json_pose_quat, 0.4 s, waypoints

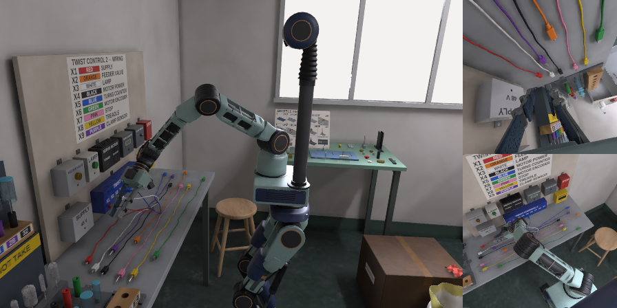R 605 316 131, 25 72 -64, -94 33 0, 27. Base. Camera 44 1430 744, 11 -95 -30, -99 -12 2
{"arm": {"position": [0.605, 0.316, 0.131], "rotation": [0.346, -0.525, 0.738, 0.245], "gripper": 0.027}, "base": [0.000, 0.000, 0.000]}

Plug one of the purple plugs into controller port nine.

{"arm": {"position": [0.600, 0.350, 0.092], "rotation": [0.314, -0.615, 0.664, 0.288]}}
